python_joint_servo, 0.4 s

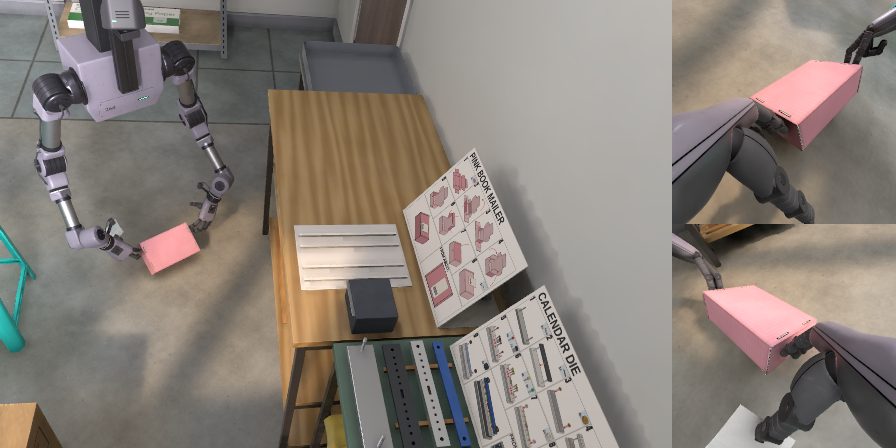R joints -17 9 63 -127 59 142, 161 -127 128, -61 39 -69, 78 42 -46, 95, tips 16 -8 123, 25 97 127, 5 106 125, -11 40 66, -27 38 59. L joints -16 14 60 -123 61 138, 163 172 127, -63 -37 -69, -77 44 46, 96, tips 15 12 123, 25 -94 126, 5 -106 125, -16 -107 122, -40 -102 103. Torso joints 19. Base. Camera 1719 -627 2039, -45 51 -73, 63 76 14
right.servo_j([-0.302, 0.157, 1.100, -2.222, 1.026, 2.474])
right.gripper.move(0.095)
right.move_thumb(0.016, -0.008, 0.123)
right.move_index(0.025, 0.097, 0.127)
right.move_middle(0.005, 0.106, 0.125)
right.move_ring(-0.011, 0.040, 0.066)
right.move_little(-0.027, 0.038, 0.059)
left.servo_j([-0.279, 0.236, 1.048, -2.139, 1.057, 2.407])
left.gripper.move(0.096)
left.move_thumb(0.015, 0.012, 0.123)
left.move_index(0.025, -0.094, 0.126)
left.move_middle(0.005, -0.106, 0.125)
left.move_ring(-0.016, -0.107, 0.122)
left.move_little(-0.040, -0.102, 0.103)
torso.move(0.019)
base.move(0.000, 0.000, 0.000)

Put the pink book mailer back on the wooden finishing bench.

right.servo_j([-0.248, 0.150, 1.116, -2.251, 1.087, 2.518])
right.gripper.move(0.096)
right.move_thumb(0.015, -0.008, 0.123)
right.move_index(0.026, 0.106, 0.124)
right.move_ring(-0.012, 0.040, 0.065)
left.servo_j([-0.228, 0.242, 1.066, -2.154, 1.117, 2.450])
left.move_thumb(0.015, 0.013, 0.123)
left.move_index(0.026, -0.103, 0.124)
left.move_little(-0.040, -0.102, 0.104)
